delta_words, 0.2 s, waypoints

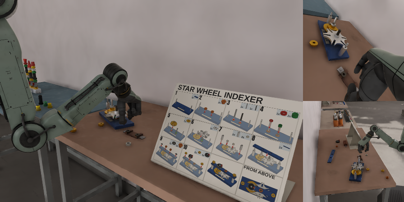R -106 370 979, 0 100 1, 36 -1 93, 18, tips 22 30 129, 23 83 130, 8 52 89, -13 48 79. Base. Camera 442, 0 27 96, 100 1 0

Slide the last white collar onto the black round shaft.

R right 10 down 20 near 41 tipnear 1 ccw 5t500500500i500500500m500500500r500500500 B500500500
